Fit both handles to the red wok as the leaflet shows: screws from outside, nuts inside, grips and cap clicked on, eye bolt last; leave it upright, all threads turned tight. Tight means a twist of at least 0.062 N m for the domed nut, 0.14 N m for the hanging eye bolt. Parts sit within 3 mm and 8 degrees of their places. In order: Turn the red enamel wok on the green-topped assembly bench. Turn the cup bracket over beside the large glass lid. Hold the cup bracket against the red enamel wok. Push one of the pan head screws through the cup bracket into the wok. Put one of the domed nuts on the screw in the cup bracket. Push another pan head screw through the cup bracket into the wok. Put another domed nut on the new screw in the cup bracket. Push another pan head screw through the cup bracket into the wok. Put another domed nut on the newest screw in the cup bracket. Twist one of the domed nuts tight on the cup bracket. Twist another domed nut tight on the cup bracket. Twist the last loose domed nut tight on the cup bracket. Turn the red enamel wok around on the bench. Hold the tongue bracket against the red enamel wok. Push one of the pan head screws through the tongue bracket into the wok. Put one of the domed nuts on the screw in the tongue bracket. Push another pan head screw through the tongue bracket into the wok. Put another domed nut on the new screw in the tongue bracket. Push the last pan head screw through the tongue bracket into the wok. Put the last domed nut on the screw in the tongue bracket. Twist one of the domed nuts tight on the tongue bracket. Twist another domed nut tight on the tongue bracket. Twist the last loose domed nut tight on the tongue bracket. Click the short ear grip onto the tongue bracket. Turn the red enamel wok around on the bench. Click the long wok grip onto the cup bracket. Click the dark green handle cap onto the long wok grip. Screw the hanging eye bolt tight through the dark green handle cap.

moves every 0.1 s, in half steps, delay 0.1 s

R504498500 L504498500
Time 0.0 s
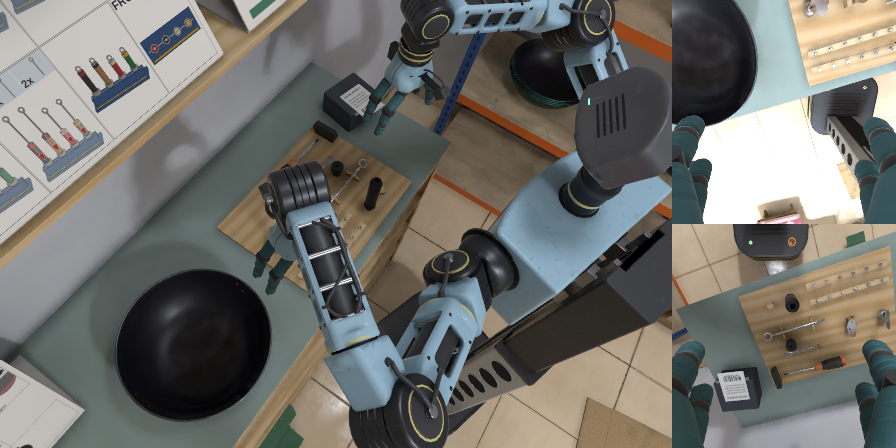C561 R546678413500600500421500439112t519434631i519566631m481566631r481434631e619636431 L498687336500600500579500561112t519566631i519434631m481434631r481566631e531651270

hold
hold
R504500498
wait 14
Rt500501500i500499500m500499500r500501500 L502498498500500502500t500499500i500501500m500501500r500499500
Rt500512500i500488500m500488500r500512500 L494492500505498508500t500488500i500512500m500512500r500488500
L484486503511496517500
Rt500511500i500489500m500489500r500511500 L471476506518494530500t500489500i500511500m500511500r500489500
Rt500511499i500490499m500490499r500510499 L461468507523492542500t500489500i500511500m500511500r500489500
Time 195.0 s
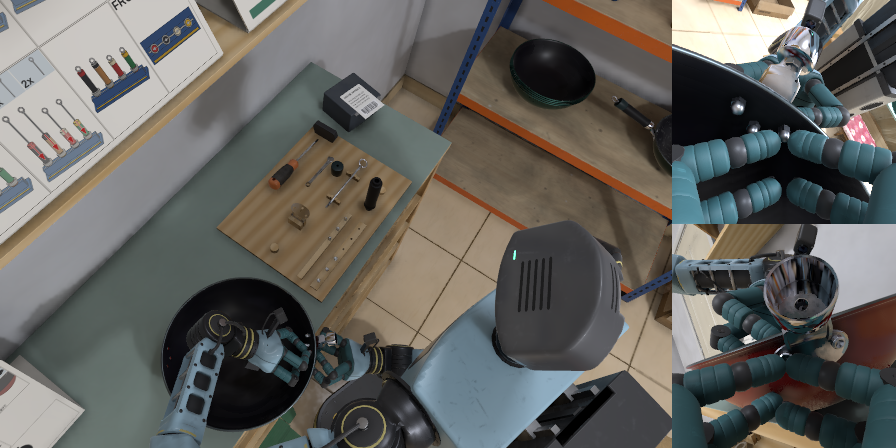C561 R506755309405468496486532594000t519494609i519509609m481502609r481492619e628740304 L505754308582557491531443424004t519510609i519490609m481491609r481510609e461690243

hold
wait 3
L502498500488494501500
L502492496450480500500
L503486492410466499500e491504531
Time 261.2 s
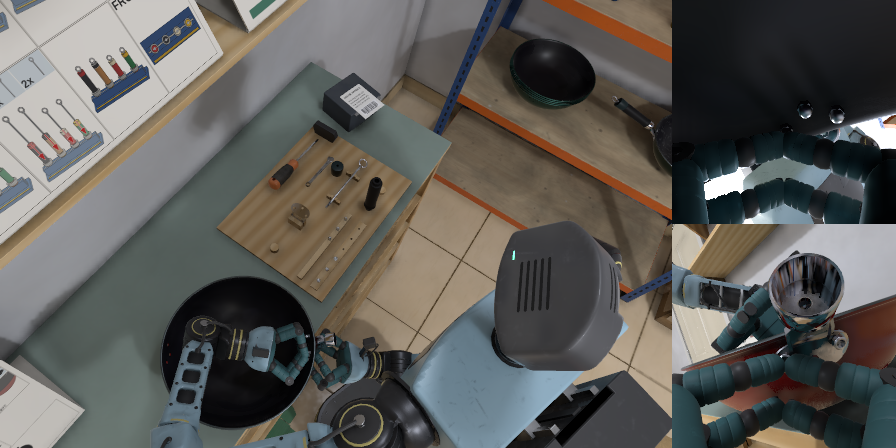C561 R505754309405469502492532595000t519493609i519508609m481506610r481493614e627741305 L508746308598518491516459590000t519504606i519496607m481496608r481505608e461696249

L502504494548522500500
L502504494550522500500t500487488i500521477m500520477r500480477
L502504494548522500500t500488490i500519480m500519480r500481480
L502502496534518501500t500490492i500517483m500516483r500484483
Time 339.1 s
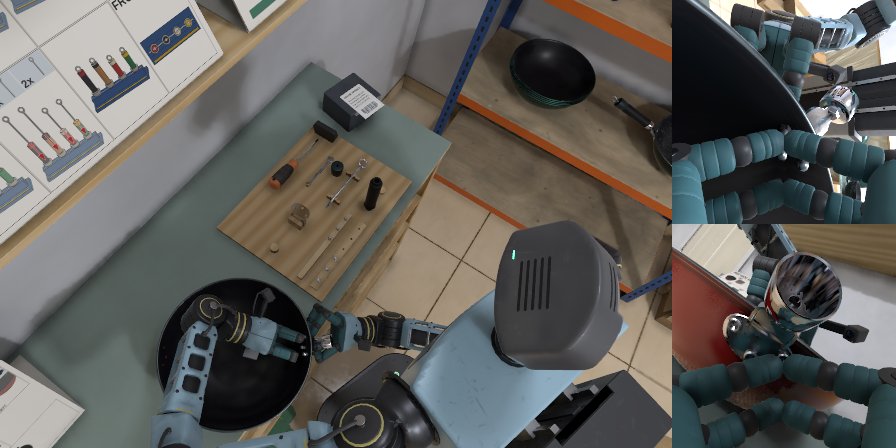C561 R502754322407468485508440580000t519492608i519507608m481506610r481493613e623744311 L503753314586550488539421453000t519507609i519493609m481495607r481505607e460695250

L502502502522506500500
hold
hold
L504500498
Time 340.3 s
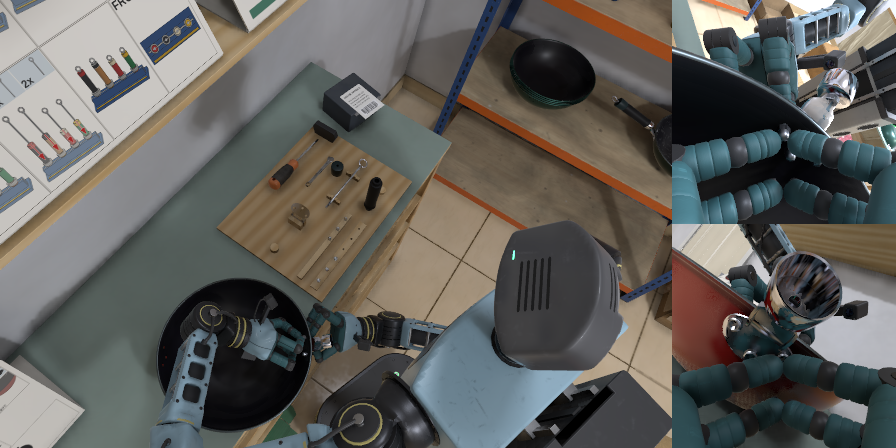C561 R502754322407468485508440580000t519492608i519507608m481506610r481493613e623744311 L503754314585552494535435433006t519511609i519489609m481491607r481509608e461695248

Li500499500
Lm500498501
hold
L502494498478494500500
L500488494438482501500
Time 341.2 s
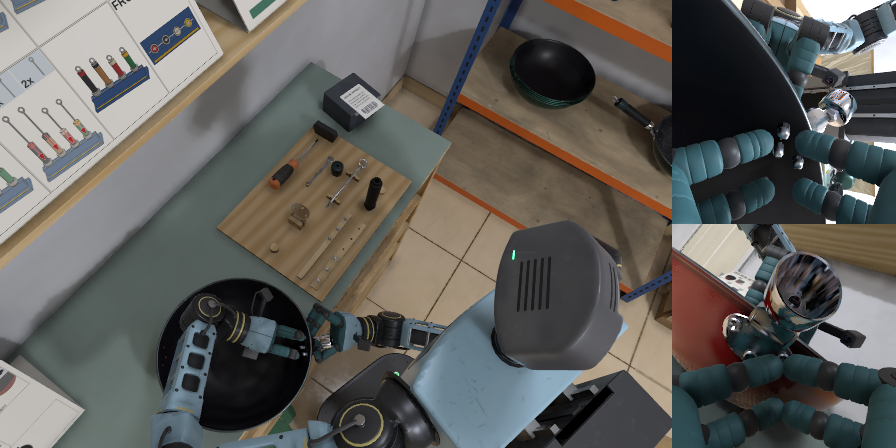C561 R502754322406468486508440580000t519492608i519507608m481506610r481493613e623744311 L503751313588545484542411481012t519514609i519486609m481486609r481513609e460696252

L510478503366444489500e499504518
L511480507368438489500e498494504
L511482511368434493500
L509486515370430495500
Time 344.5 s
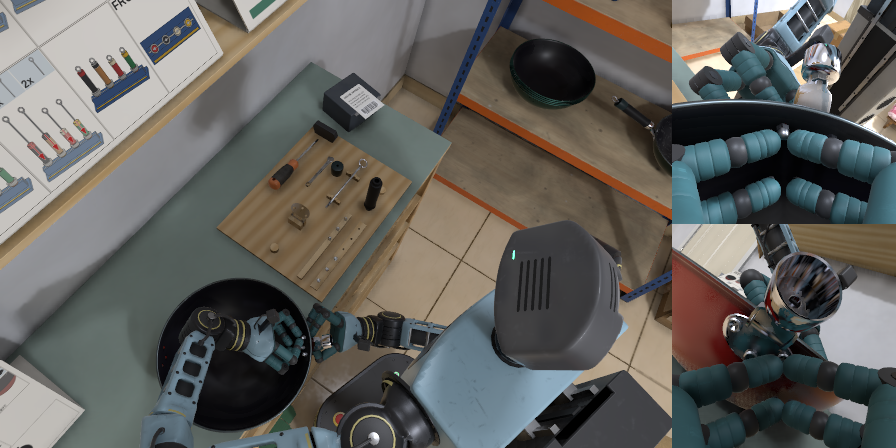C561 R502754322406468486508440580000t519492608i519507608m481506610r481493613e623744311 L502755317584554503520476405003t519510609i519490609m481490609r481509609e458684250

L502498500506502502500t500497500i500503500m500503500r500498500
L502498506541518509500t500499498i500504497m500503497r500498498
L501498514581534517500t500498497i500504496r500498497
L501496518614548523500t500496497i500507496m500505497r500495497
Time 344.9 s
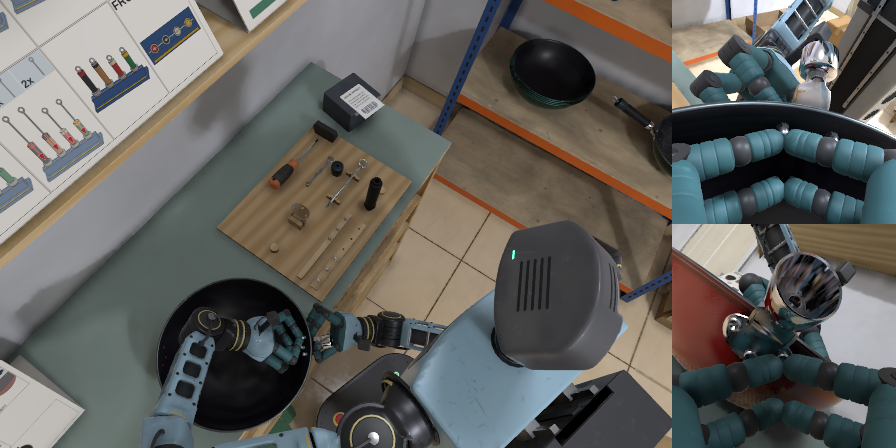C561 R502754322407468485508440580000t519492608i519507608m481506610r481493613e623744311 L502755317583555505516486402000t519507609i519492610m481494609r481507609e458684250

L502492520628554524500i500507496m500505497r500495497
L505488518634554527500
L505486518634554527500t500495497i500507495m500506496r500494496
L507482515637552523500
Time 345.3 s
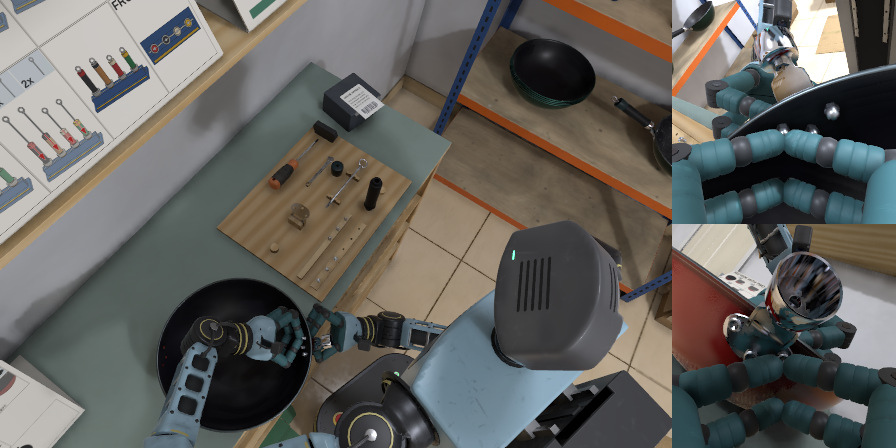C561 R502754322407468485508440580000t519492608i519507608m481506610r481493613e623744311 L501754320580557519490545411000t519507609i519493609m481494608r481506608e460685243

L509480513639552521500
L511478507641554515500t500494496i500508494m500507495
L512478503641556513500i500509493r500493495
L512480497641558513500
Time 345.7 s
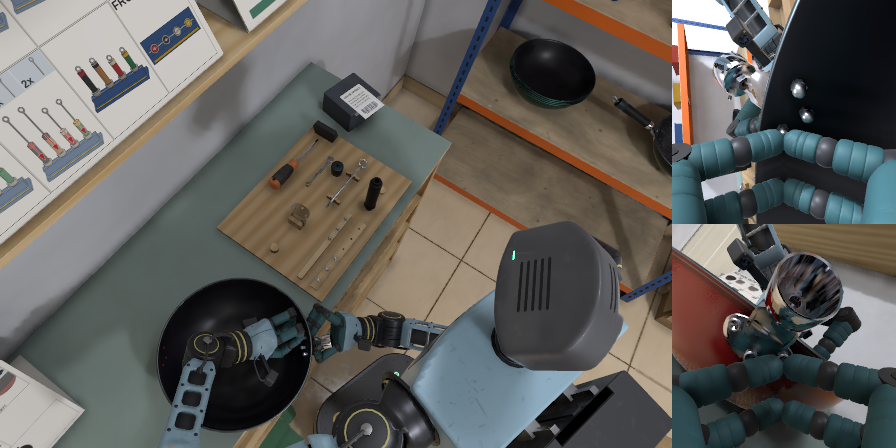C561 R502754322407468485508440580000t519492608i519507608m481506610r481493613e623744311 L503751323583543536461591483000t519507609i519493609m481495608r481506608e462686238

L512480495639560513500i500510492m500508494r500492494e491524535
L513482491639564513500
L513484487637566515500
L511486483637566519500
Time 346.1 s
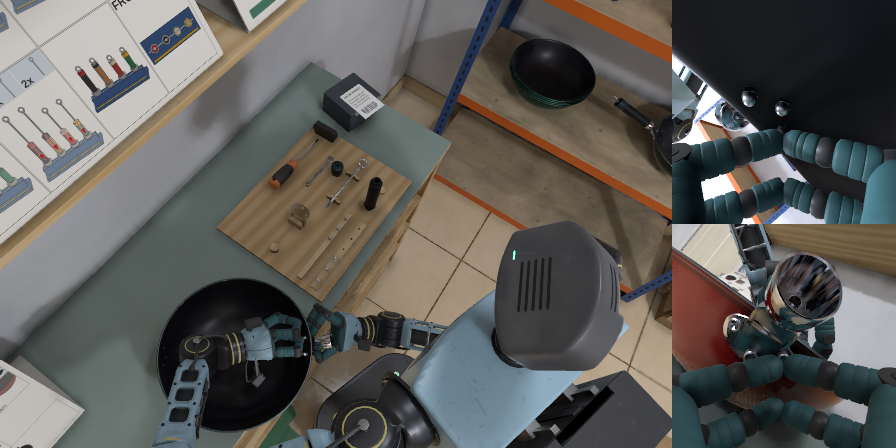C561 R502754322407468485508440580000t519492608i519507609m481506610r481493613e623744311 L504747322593522531463569562000t519506609i519493610m481495608r481505608e461690243

L512490479635564521500
L510494477634562525500t500494496i500512490m500509493r500491494
L508500477634560525500
L506504476635562517500t500493496i500513489r500490493e496506526
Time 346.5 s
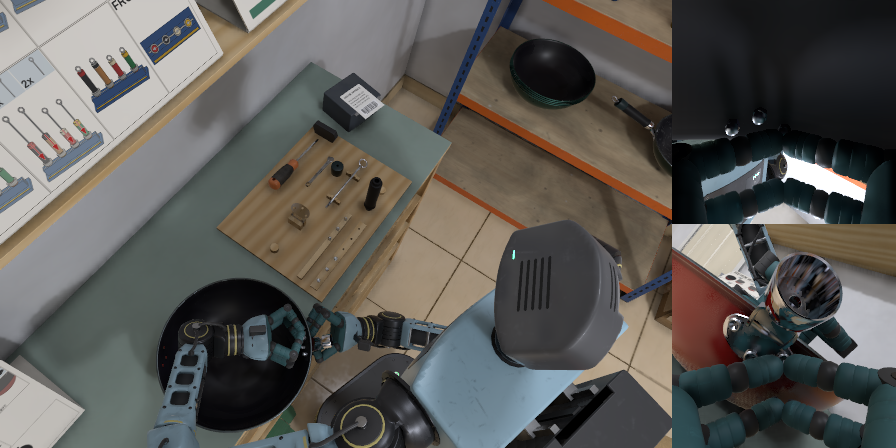C561 R502754322407468485508440580000t519492608i519507609m481506610r481493613e623744311 L505746318598518511489502599000t519506608i519493610m481495608r481505608e460694249

L502508478634564509500i500513488m500510492r500490492e498514530
L500512480630570505500e497514538
L497514484630570505500t500493495i500515486m500511491r500489491
L497518488630566509500
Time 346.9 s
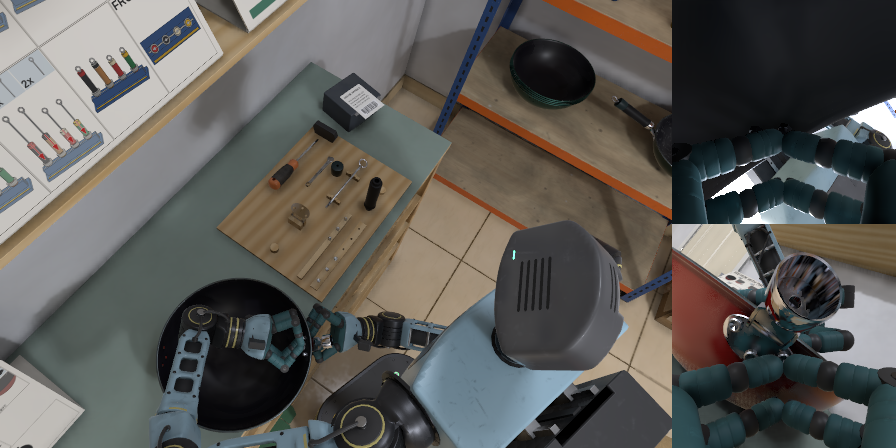C561 R502754322407468486508440580000t519492608i519507609m481506610r481493613e623744311 L505747315597524491523435572000t519506608i519493610m481495608r481505608e460696253

L497520492632562511500
L496520496631558513500t500492496i500516485m500512490r500488490
L496520500631556513500
L496522504634552509500t500492495i500516483m500513489r500487489
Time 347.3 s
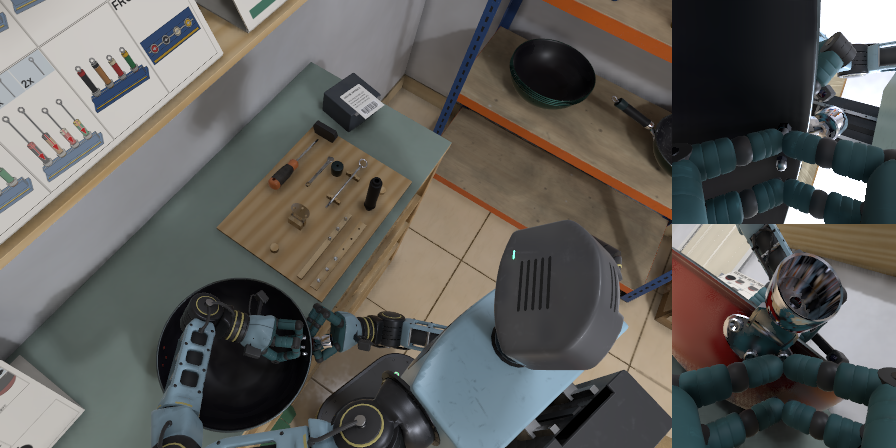C561 R502754322407468486508440580000t519492608i519507609m481506610r481493613e623744311 L504750313590541482541409500000t519506608i519493610m481495608r481505608e460696254

L498520506630546505500
L500514506596532502500
L502508504556516501500
hold
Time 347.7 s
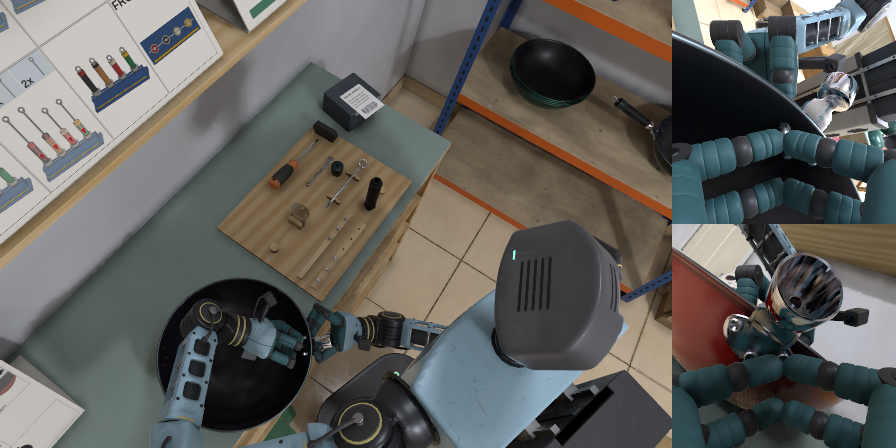C561 R502754322407468485508440580000t519492608i519507608m481506610r481493613e623744311 L503753314585552492536432437000t519506609i519493610m481495608r481505608e461695248

hold
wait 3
Lt500495497i500509492m500507495r500493495
Lt500500501i500501500m500499500r500499500
Lt500502500i500498500m500498500r500502500
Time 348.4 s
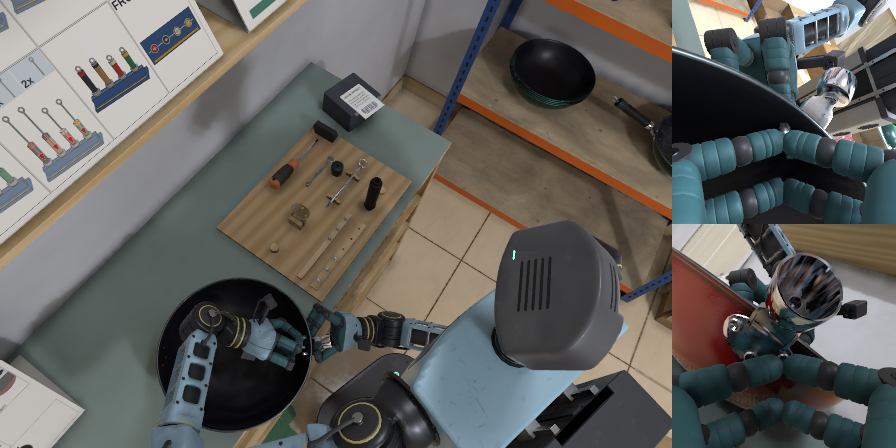C561 R502754322407468485508440580000t519492608i519507608m481506610r481493613e623744311 L503754314585552495535436432000t519506609i519493610m481495608r481505608e461695247

Lt500505500i500495500m500496500r500504500
Lt500508500i500493500m500494500r500507500
Li500494499r500507500
Lt500503500m500496500
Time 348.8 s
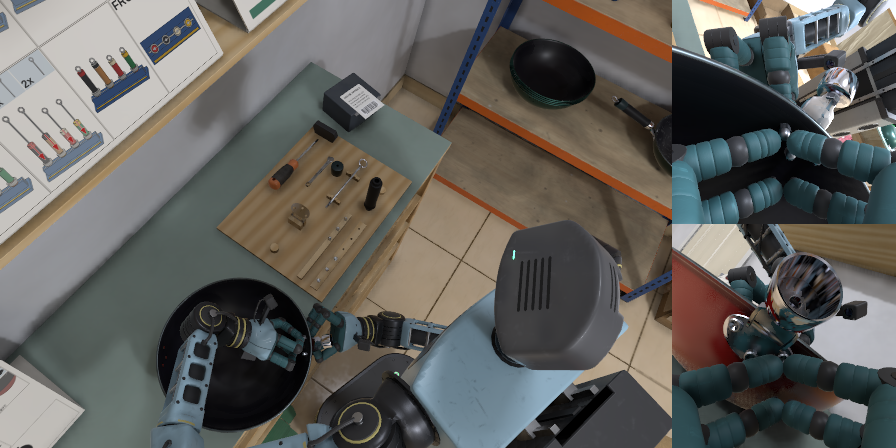C561 R502754322407468485508440580000t519492608i519507608m481506610r481493613e623744311 L503754314585552495535435432005t519511609i519489610m481490609r481509609e461695247

Li500499499
hold
Lm500499500
L502496496478494500500
L500488494438482501500e494500526
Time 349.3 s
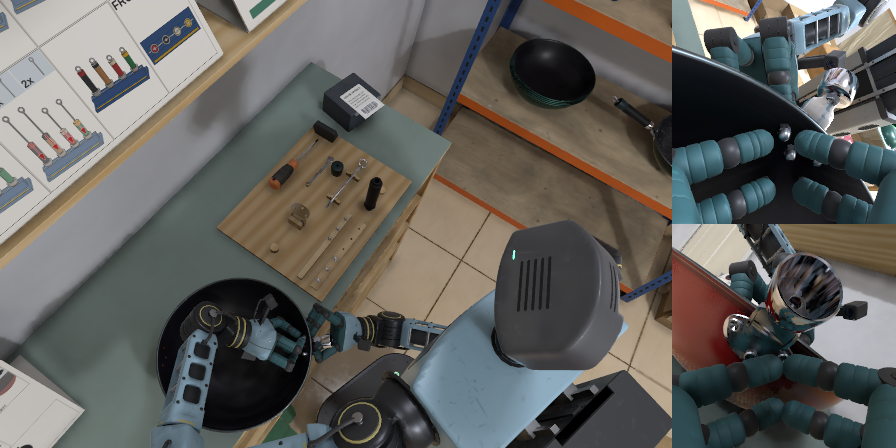C561 R502754322407468485508440580000t519492608i519507608m481506610r481493613e623744311 L503754314585552495535435433012t519514609i519486609m481486609r481514609e461695247

L503482492400470500500e491498539
L505478492378458496500
L508478497368450493500
L510478499366448489500
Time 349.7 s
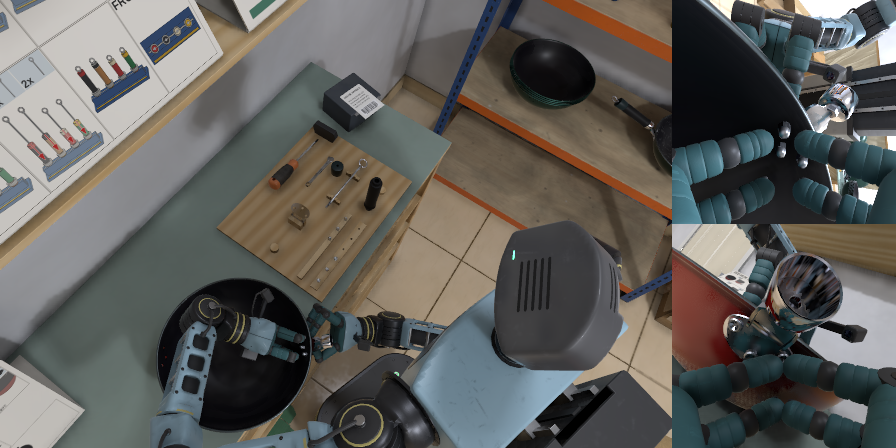C561 R502754322407468486508440580000t519492608i519507608m481506610r481493613e623744311 L503752313586548486541417462012t519514609i519486609m481486609r481514609e460695252

L512478503366444489500
L511480507368438489500
L511482513370434491500
L509486515370430495500
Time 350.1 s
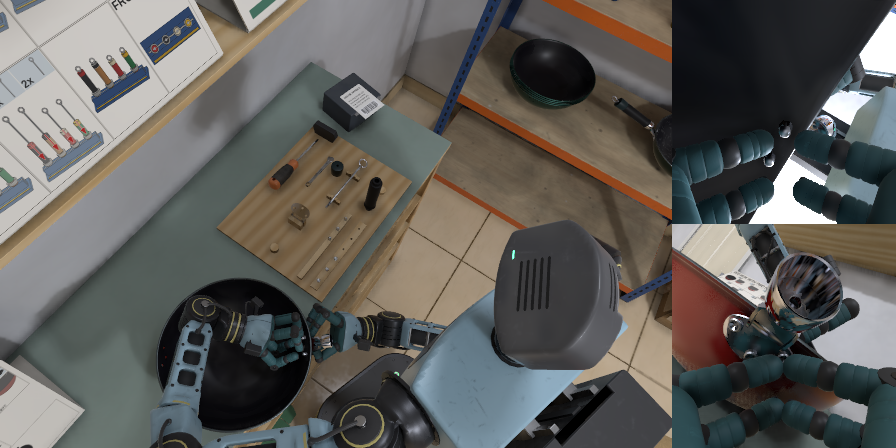C561 R502754322406468486508440580000t519492608i519507608m481506610r481493613e623744311 L504748314595529485533419549012t519514609i519486609m481486609r481514609e460696254

L507488519368432493500
L504490520365438487500e500482478
L500494522365440481500
L498500522365440477500
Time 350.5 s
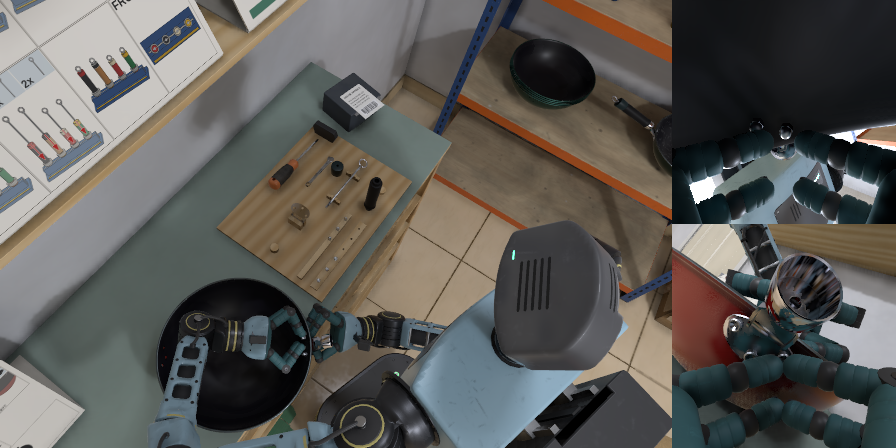C561 R502754322407468485508440580000t519492608i519507608m481506610r481493613e623744311 L505746316598521502506466594012t519514609i519486609m481486609r481514609e460694250

L494504522365438477500
L495508518365434477500
L493512515365432481500
L493514511365432483500
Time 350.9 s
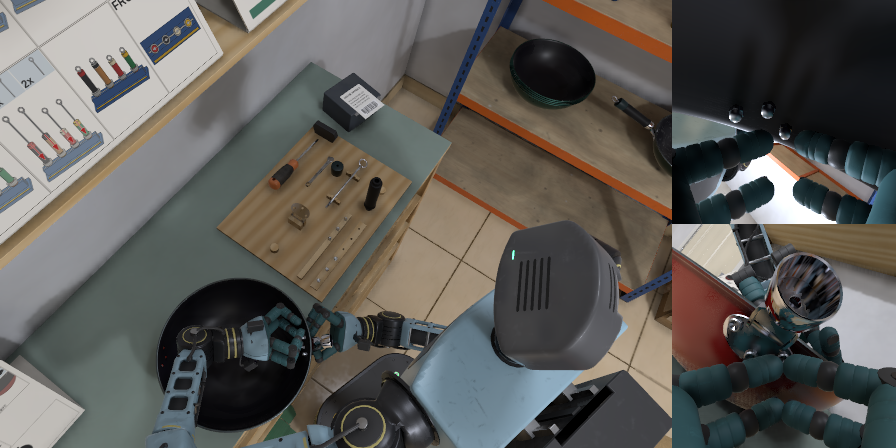C561 R502754322407468485508440580000t519492608i519507608m481506610r481493613e623744311 L504746321596518523471548583012t519514609i519486609m481486609r481514609e460692246

L493516509363434485500
L494518505363436487500
L494518502361440487500
L494520498361444487500
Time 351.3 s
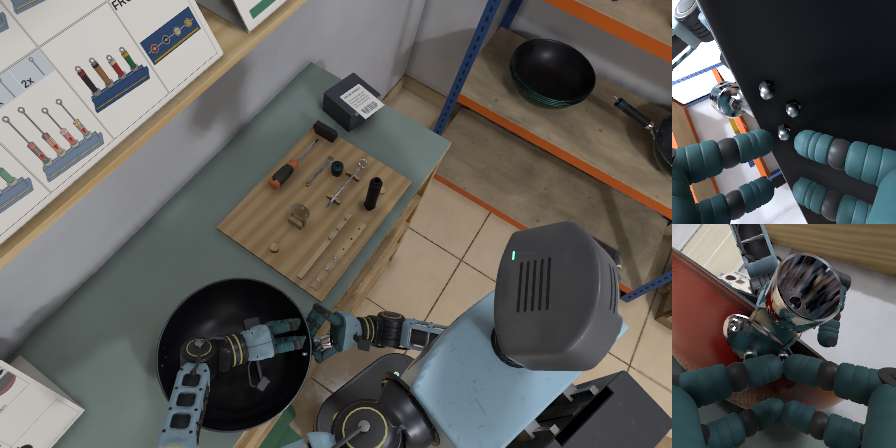C561 R502754322407468485508440580000t519492608i519507608m481506610r481493613e623744311 L503749323586534538458590513012t519514609i519486609m481486609r481514609e462688239

L497518492359444485500e493486513
L497518490361446481500e488488529
L499514486361444479500e485488539
L501512482363444477500
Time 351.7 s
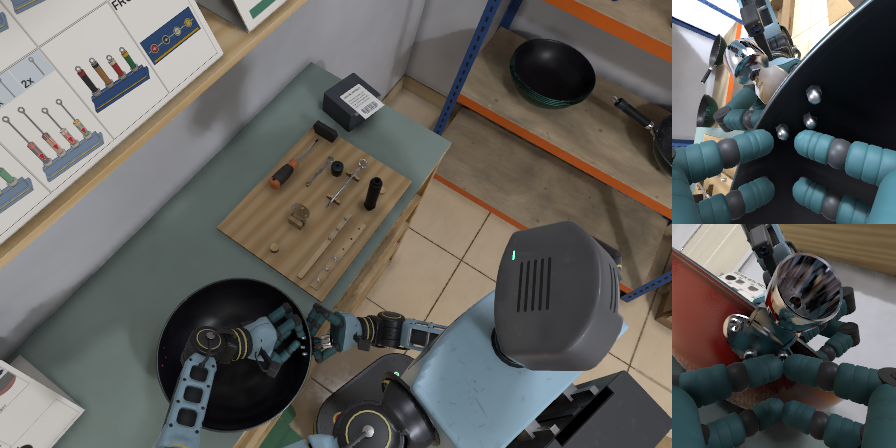C561 R502754322407468486508440580000t519492608i519507608m481506610r481493613e623744311 L501753322579554529474572436012t519514609i519486609m481486609r481514609e462685240

L504510478364444475500
L508506477364444473500
L508502481387454479500
L507500489427470486500
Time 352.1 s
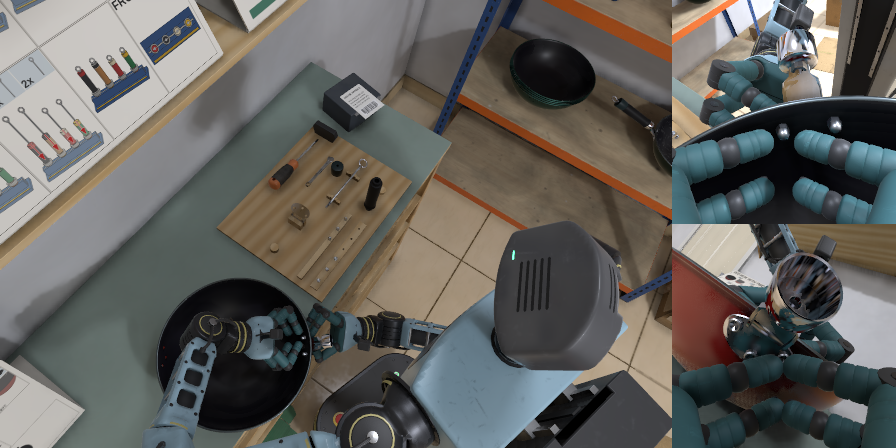C561 R502754322406468486508440580000t519492608i519507608m481506610r481493613e623744311 L501755319581557513503517402012t519514609i519486609m481486609r481514609e459685247

hold
hold
hold
hold
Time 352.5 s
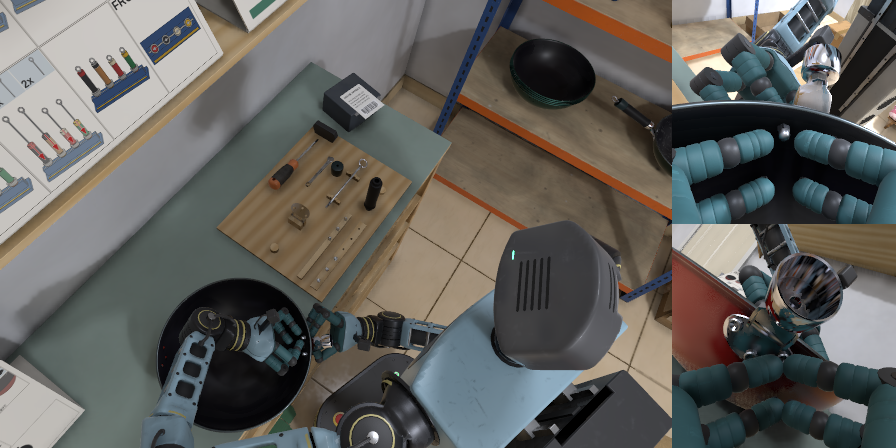C561 R502754322406468486508440580000t519492608i519507608m481506610r481493613e623744311 L502755317584554504520476405012t519514609i519486609m481486609r481514609e458685250

L502500498t500495500i500505500m500505500r500495500
L502500498500502500500
Lt500495500i500505500m500505500
Lt500495500i500505500m500505500r500495500
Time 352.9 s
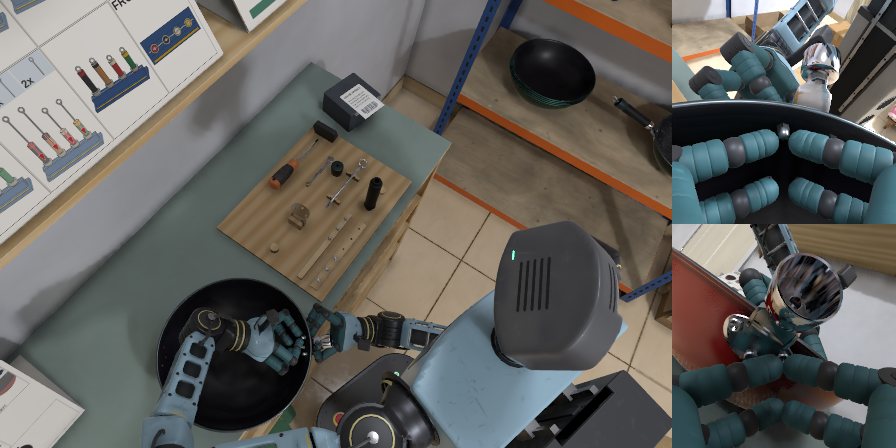C561 R502754322406468486508440580000t519492608i519507608m481506610r481493613e623744311 L502755316584554503519475405004t519510609i519490609m481490609r481510609e459685250

Lt500495500i500505500m500505500r500495500
L504498500506502502500i500505500m500505500r500495500
L504498506541516509500t500498498i500504497m500503497r500497498
L503498514581534517500t500497497i500505495m500504496r500497497
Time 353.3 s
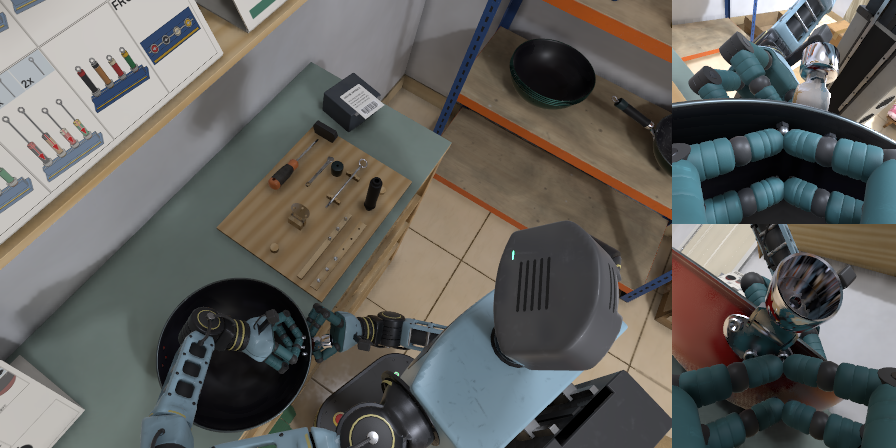C561 R502754322407468485508440580000t519492608i519507608m481506610r481493613e623744311 L502755317584554504519477404000t519507610i519492610m481493610r481506610e458685250

L503496518614548523500t500495496i500508494m500506495r500494495
L502494520628554526500
L504490520634554527500i500508495m500507496r500494496
L505486518634554525500t500495497r500494496
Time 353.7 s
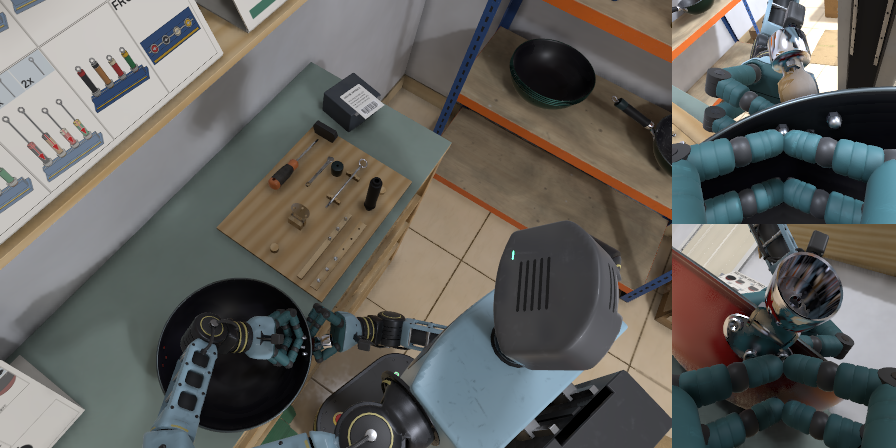C561 R502754322407468485508440580000t519492608i519507608m481506610r481493613e623744311 L502755320580558517494536407000t519506609i519493609m481494608r481506608e460685245

L509482515637554523500i500508495
L509480511639552519500
L511480507641554515500
L512480503641554513500t500494496i500509493m500507494r500493495e500512504
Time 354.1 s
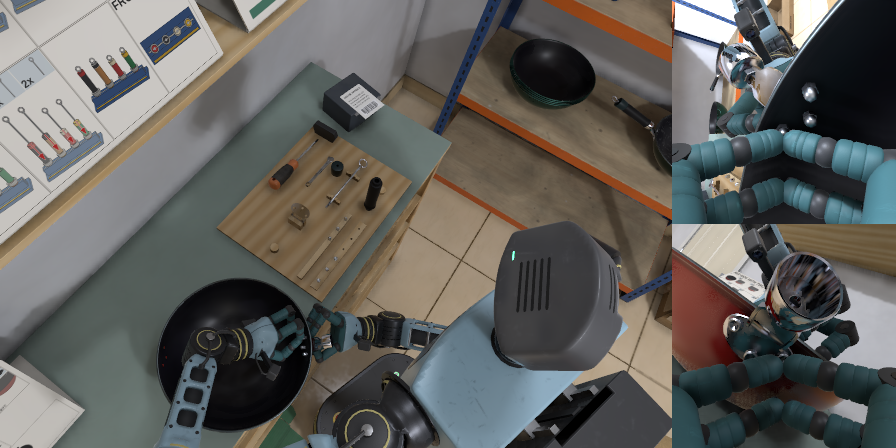C561 R502754322407468485508440580000t519492608i519507608m481506610r481493613e623744311 L502752323581548534465586463000t519506609i519493610m481495609r481506608e462686239

L512480497642558511500
L513480493640560511500
L513482489639564513500t500495497i500509494m500506496r500494496
L513484485637566515500
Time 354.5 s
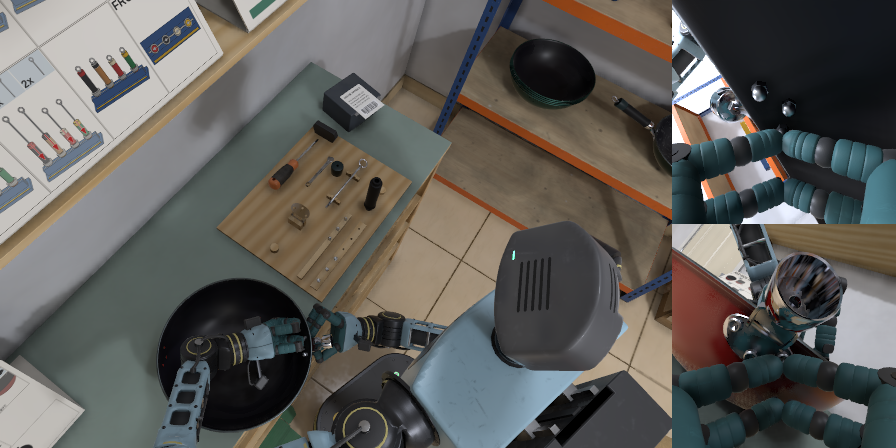C561 R502754322407468485508440580000t519492608i519507608m481506610r481493613e623744311 L504748322590526534460580544000t519506609i519492610m481495608r481506608e462689241

L514488481637566517500
L512490479635564521500
L512496477635562523500
L510500477635560523500i500510492m500507495r500493495e496506526
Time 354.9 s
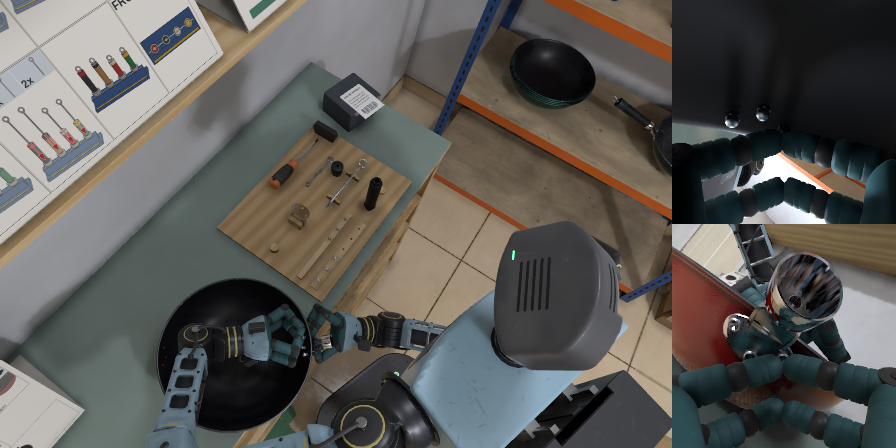C561 R502754322407468485508440580000t519492608i519507608m481506610r481493613e623744311 L505746319597517516481521596000t519506609i519493610m481495609r481506608e460693247

L506504476633562517500e496506530
L504508476632566509500e497512532
L500512480630570505500i500511490m500507494
L497516482630572505500
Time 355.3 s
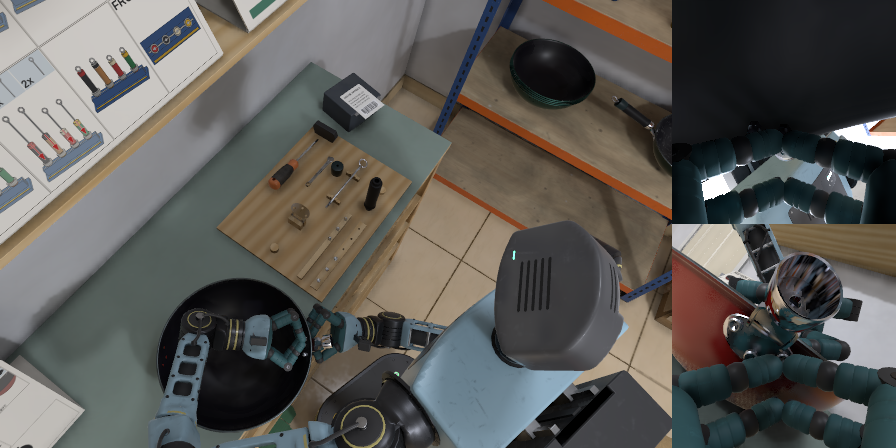C561 R502754321407468485508440580000t519492608i519507608m481506610r481493613e623744311 L506746316598522499510457590000t519506608i519493610m481495609r481506608e460695252

L497518486630568507500
L497520490632562511500t500494497m500508494r500492494
L496522494632558511500i500512489m500509493r500491493
L496522498632556511500
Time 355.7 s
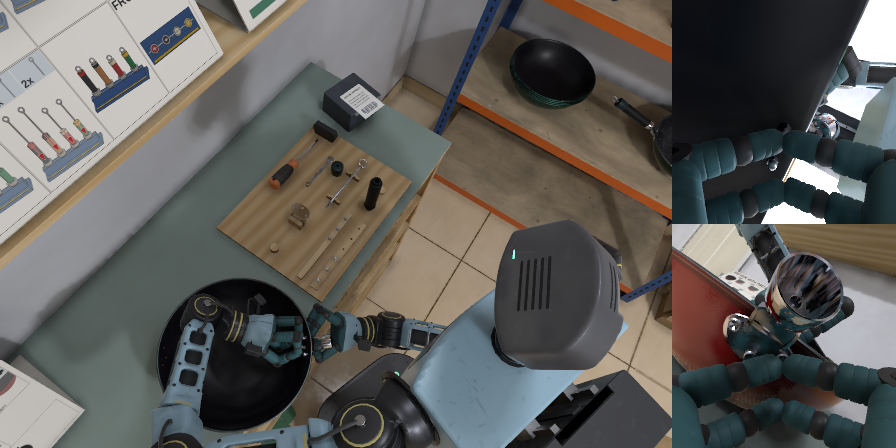C561 R502754322407468486508440580000t519492608i519507608m481506610r481493613e623744311 L504749313592536483539410520000t519506609i519493610m481495608r481506608e460697255

L496522502634552509500t500493496i500513488m500510492r500490492
R500498500498500500500 L498522506630546507500e503484464
L500516506596532504500t500492495i500514486m500511491e502486472
L502510502556518503500r500489491e501490482
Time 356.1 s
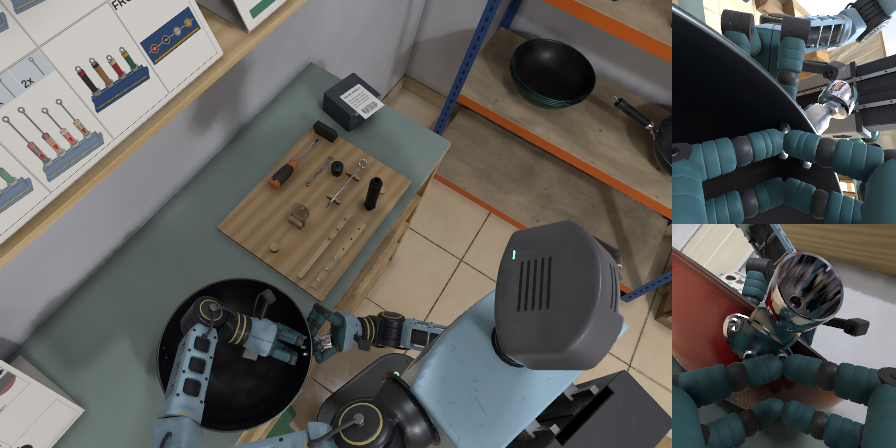C561 R502754322407468485508440580000t519492608i519507608m481506610r481493613e623744311 L503752314586550488539421453000t519506609i519493610m481495608r481505608e460696250

Le503502492
Lt500491494i500515485m500512490r500488490
hold
L504502498498500500500i500516484m500513489r500487489
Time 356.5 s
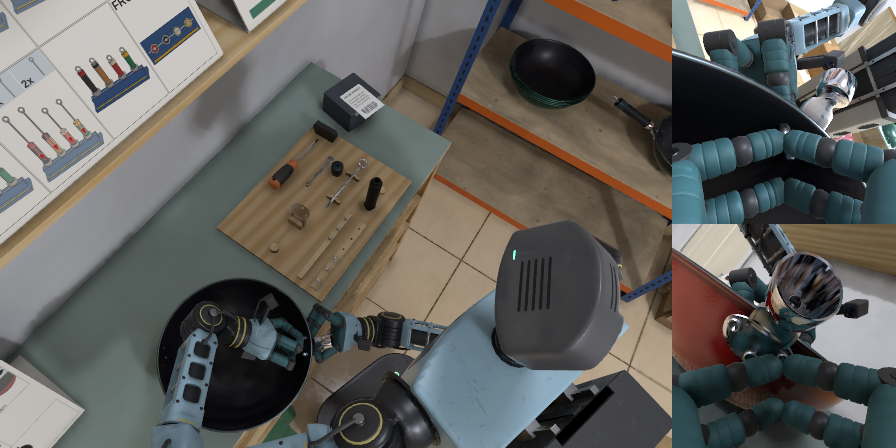C561 R502754322407467486508441580000t519492608i519507608m481506610r481493613e623744311 L503753314585553495535436432000t519506609i519493610m481495608r481505608e461695247

hold
Lt500495497i500509493m500507495r500493495
Lt500499500i500499500m500499500r500501500
Lt500502500i500498500m500498500r500502500
Lt500505500i500495500m500496500r500504500
Lt500508500i500492500m500493500r500506500
